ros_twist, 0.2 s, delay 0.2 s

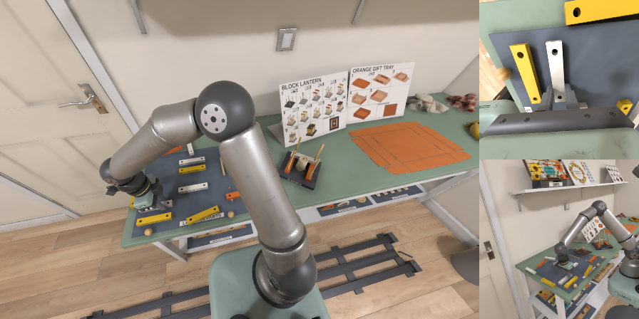R 336 355 23, 0 -18 -98, 100 0 0, 21. Base. Camera 9 133 588, 64 -15 -75, -22 -98 0

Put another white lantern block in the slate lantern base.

twist: {linear: {x: -0.003, y: -0.015, z: 0.099}, angular: {x: 0.00, y: 0.00, z: 0.00}}
gripper: {position: 0.000}
cmd_vel: {linear: {x: 0.000, y: 0.000}, angular: {z: 0.00}}
